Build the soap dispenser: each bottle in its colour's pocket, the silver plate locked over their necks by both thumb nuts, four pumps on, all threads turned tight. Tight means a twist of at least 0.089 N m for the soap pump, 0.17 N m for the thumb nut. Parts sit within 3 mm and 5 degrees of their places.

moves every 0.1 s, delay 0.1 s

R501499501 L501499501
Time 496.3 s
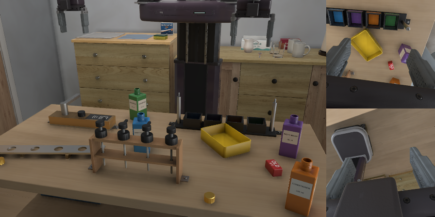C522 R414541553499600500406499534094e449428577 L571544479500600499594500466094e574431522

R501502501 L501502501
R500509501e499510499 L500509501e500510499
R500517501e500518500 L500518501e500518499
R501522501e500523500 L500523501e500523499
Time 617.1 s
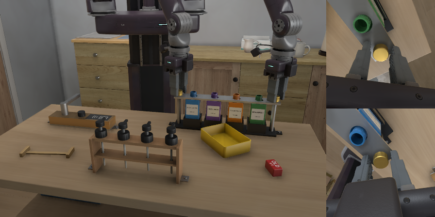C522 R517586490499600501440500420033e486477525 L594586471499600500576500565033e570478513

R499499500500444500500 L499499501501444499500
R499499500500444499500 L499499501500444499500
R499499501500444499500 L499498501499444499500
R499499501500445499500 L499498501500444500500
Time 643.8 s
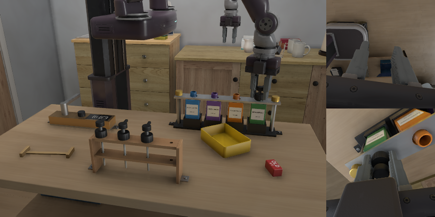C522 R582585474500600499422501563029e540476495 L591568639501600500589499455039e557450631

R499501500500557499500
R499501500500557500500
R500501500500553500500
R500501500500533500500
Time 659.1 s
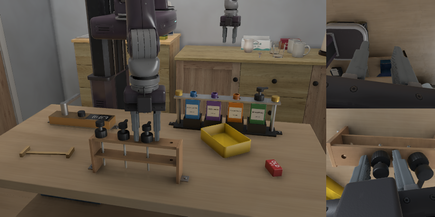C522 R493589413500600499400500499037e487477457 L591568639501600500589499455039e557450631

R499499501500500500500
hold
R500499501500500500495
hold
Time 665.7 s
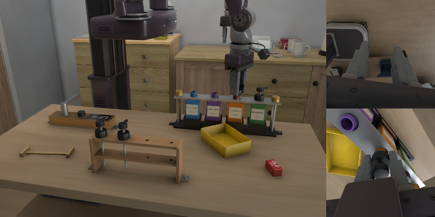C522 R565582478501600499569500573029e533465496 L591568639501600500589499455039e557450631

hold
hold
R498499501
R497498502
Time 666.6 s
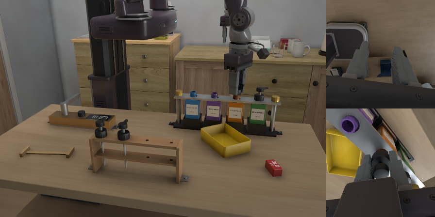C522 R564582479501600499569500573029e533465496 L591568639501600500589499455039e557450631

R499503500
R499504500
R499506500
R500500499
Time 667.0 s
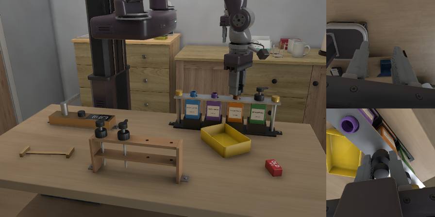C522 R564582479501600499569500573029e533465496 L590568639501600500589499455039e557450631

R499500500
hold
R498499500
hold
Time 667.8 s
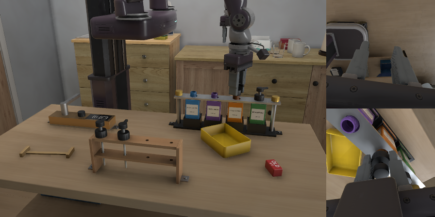C522 R564582479501600499569500573029e533465496 L591568639501600500589499455039e557450631

R499502500
R499502500
R499502500
R499503500
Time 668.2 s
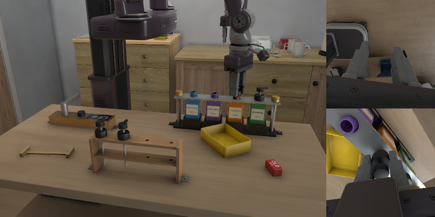C522 R564583479501600499569500573029e533466496 L591568639501600500589499455039e557450631

R499503500
R499502500
R498503500
hold
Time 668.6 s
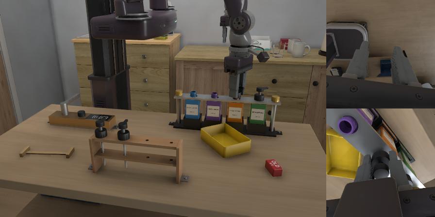C522 R564584478501600499568500573029e534467496 L591568639501600500589499455039e557450631

hold
R499502501
hold
R498502500
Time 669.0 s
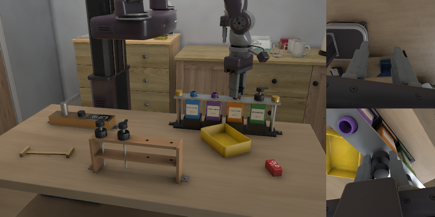C522 R564584479501600499569500573029e534467496 L591568639501600500589499455039e557450631

R499503499
R498502499
hold
R497502500
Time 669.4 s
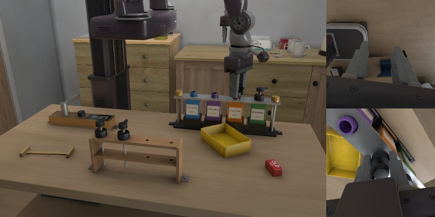C522 R564584478501600499569500573029e534467495 L591568639501600500589499455039e557450631

hold
R497503501
hold
R498502502
hold
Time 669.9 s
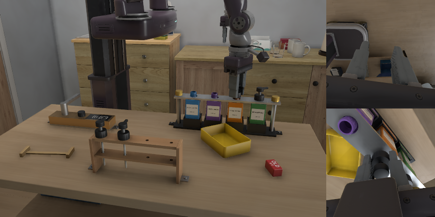C522 R564584478501600499569500573029e534467496 L591568639501600500589499455039e557450631

hold
R499503502
R500503501
R500502500
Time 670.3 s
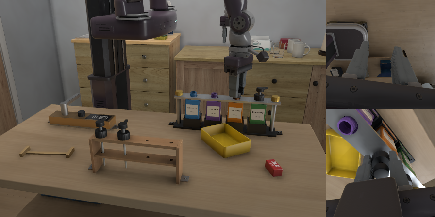C522 R564584479501600499569500573029e534467496 L591568639501600500589499455039e557450631

hold
R499502499
R500503498
R500502498
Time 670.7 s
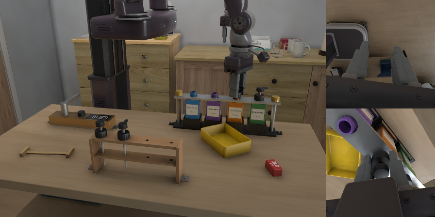C522 R564584478501600499569500573029e534467496 L591568639501600500589499455039e557450631

R499502498
R498502498
R498502497
R497502498
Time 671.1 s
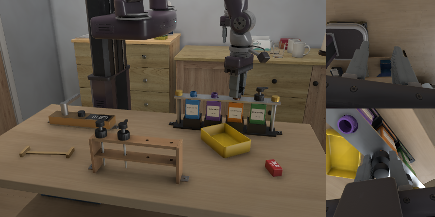C522 R564584478501600500569500573029e534467495 L591568639501600500589499455039e557450631

hold
R496502499
R495503500
R495502501
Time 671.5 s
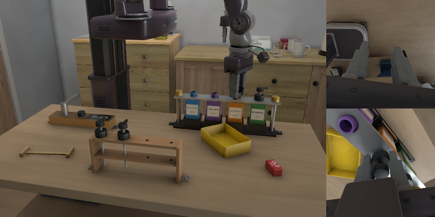C522 R564584478501600500569499573029e533467495 L591568639501600500589499455039e557450631

R495503501
R494503501
R494503503
hold
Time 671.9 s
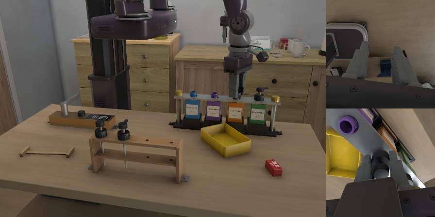C522 R564584478502600499569499573029e533466495 L591568639501600500589499455039e557450631

R495503504
R494503505
R495503506
hold
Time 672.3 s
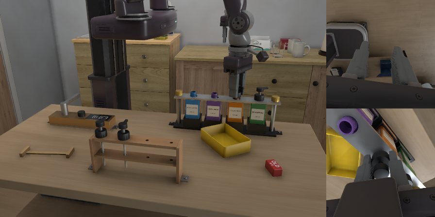C522 R564584479502600498569500573029e533466496 L591568639501600500589499455039e557450631

R496503504
R497503503
R498503502
R498503500
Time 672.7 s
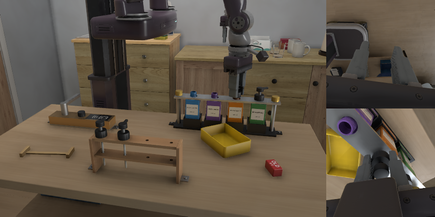C522 R564584479502600498569500573029e533466496 L591568639501600500589499455039e557450631

R499503499
hold
R499502499
hold
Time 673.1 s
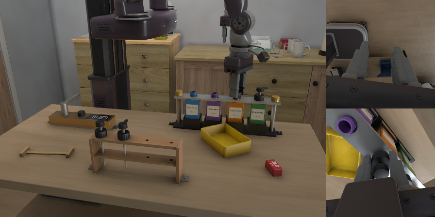C522 R564584479501600499569500573029e534467496 L591568639501600500589499455039e557450631

R499503500
R500503500
R500502499
R501502499
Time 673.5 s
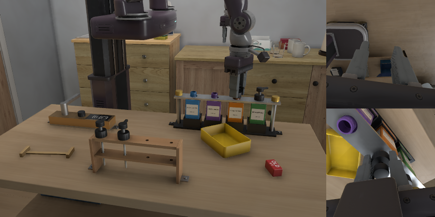C522 R565584479501600499569500573029e534467496 L590568639501600500589499455039e557450631

R502503498
hold
R501502497
R501502496
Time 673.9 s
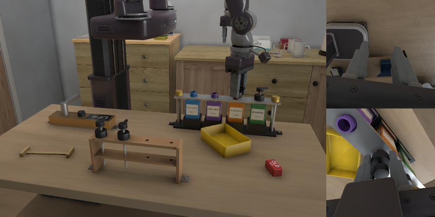C522 R565584478500600500569500573029e534467495 L591568639501600500589499455039e557450631

hold
R502502495
R502502494
R501502493
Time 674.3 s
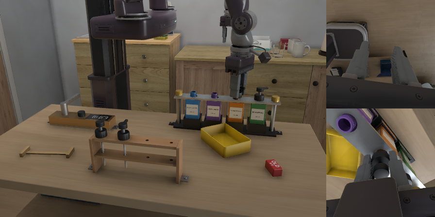C522 R565584478500600500569500573029e534468495 L590568639501600500589499455039e557450631

R500501494499500499500
R499502496500500500500
R499501498501500500500
R499500500
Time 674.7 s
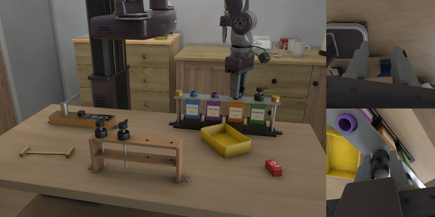C522 R565584478500600501569499573029e534467495 L591568640501600500589499455039e557450631

R498499501
R498498502
R498499502
R498500502
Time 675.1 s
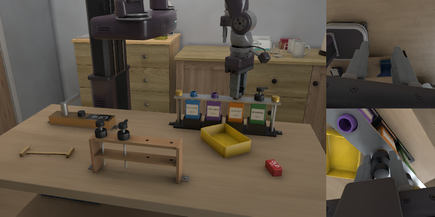C522 R565584478501600501569499573029e534467495 L591568639501600500589499455039e557450631

R498502502
R498503502
R498504501501501501500
hold
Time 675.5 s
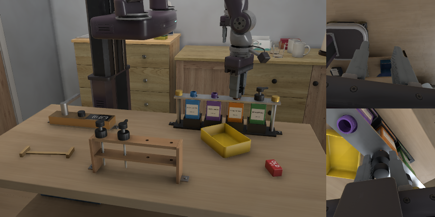C522 R565584478501600500569499573029e534467495 L590568639501600500589499455039e557450631

R498503501
hold
hold
R498502501
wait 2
R498503500
R497503500
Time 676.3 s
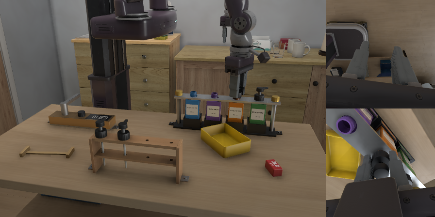C522 R565584479500600500569499572029e534467495 L591568639501600500589499455039e557450631

R496502500
hold
R495503500
hold
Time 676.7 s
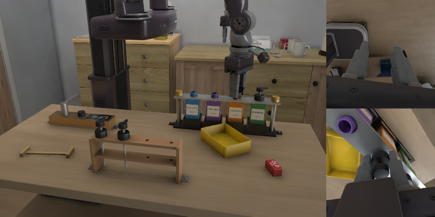C522 R564584478501600501569499572029e534467495 L591568639501600500589499455039e557450631

R494503501
R493502502
hold
R493503502
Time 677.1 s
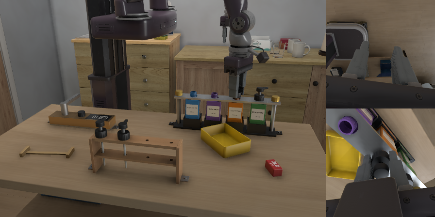C522 R564584478501600501569499572029e533467495 L591568639501600500589499455039e557450631

R492503503
R491503504
R490503505
R492503504
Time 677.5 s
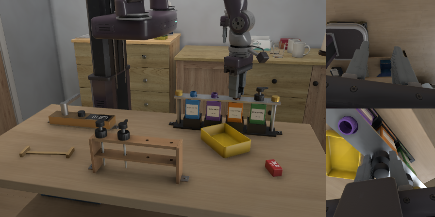C522 R564584478502600500569499572029e533466495 L591568639501600500589499455039e557450631

R493504503
R495504502
R497504501
R499503501
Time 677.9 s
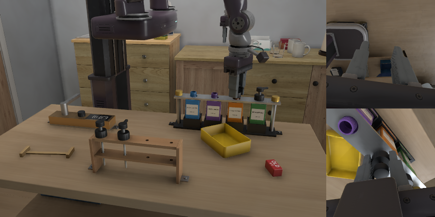C522 R564584478501600500569499572029e533466495 L591568639501600500589499455039e557450631

R500503500
R500503500
R500503500
hold
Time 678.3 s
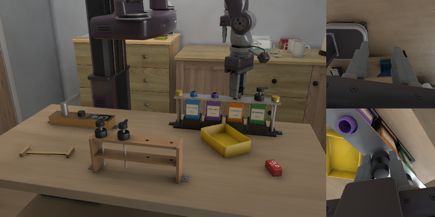C522 R564584478500600501569499572029e534467495 L590568639501600500589499455039e557450631

hold
hold
R499502501
R499502502
hold
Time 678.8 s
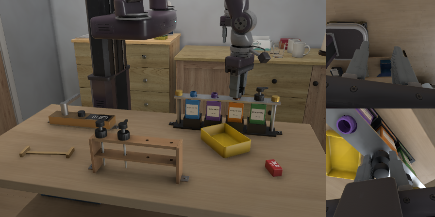C522 R565584478500600501569500572029e534467495 L591568639501600500589499455039e557450631

R498502502
R499502503
R499502504
R500502504
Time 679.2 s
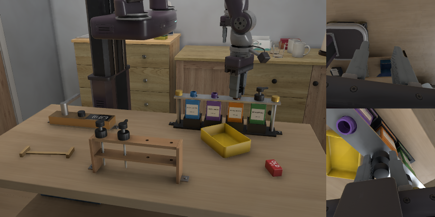C522 R565584479500600500569500572029e534467496 L591568639501600500589499455039e557450631

R500503505
R501503505
R502502505
hold
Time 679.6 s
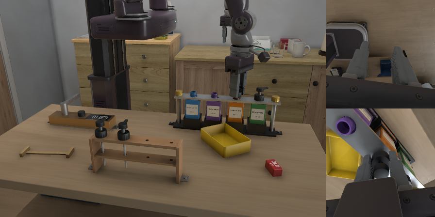C522 R565584479499600499569501572029e534467496 L590568639501600500589499455039e557450631

R501502504
R500502502
R499502501
R498502500
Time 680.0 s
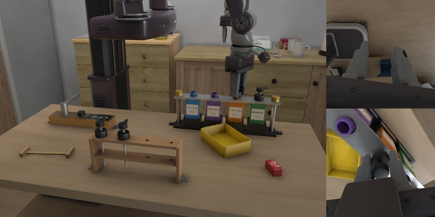C522 R565584479499600500569501572029e534467496 L590568639501600500589499455039e557450631

R498502499
R498502499
R498502499
R498502499
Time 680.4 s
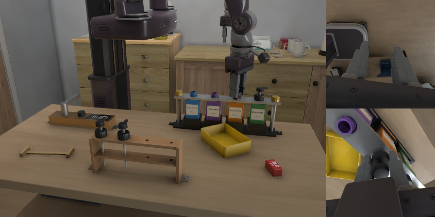C522 R565584479500600501569499572029e534467495 L591568639501600500589499455039e557450631

hold
R499502500
R500502500
R501502499
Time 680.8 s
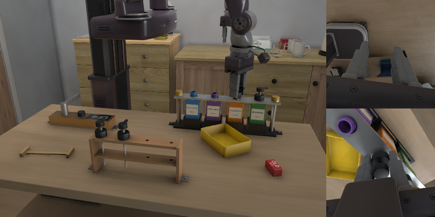C522 R564584479500600501569499572029e534467495 L591568639501600500589499455039e557450631

hold
R502503499
R502502499
R502502498
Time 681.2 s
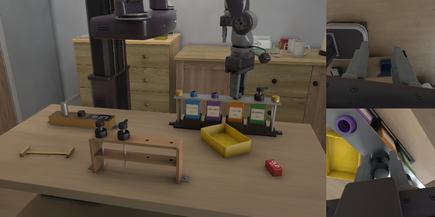C522 R565584478499600502569499572029e534468495 L590568639501600500589499455039e557450631

R503502497
hold
R503502497
R503502495
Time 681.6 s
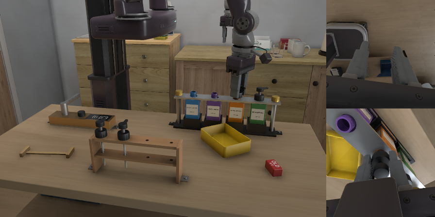C522 R565584478498600502569500572029e535468495 L590568639501600500589499455039e557450631

R504502494
hold
hold
R503502496
